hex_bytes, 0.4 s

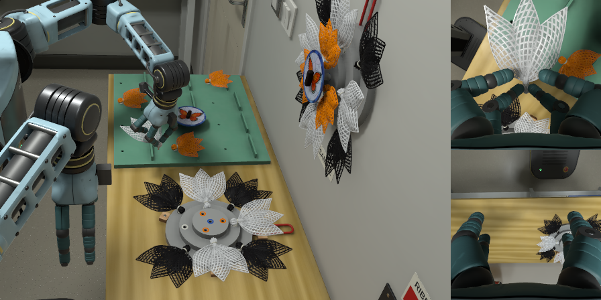R -167 625 560, 0 100 0, -16 0 99, 112, tips 19 -66 131, 19 66 131, -19 66 131, -19 -66 131. L -96 822 1067, -17 97 19, 72 -1 70, 28, tips 19 22 109, 19 -22 109, -19 -10 130, -19 11 130. Base. Camera 926, 7 62 78, 99 -11 0

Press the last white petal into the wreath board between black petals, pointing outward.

8007FB80180080080000080080080080080080080080080080080080038E4CA6D893F7F82B5C12800800800800800800800800800800800800800800800
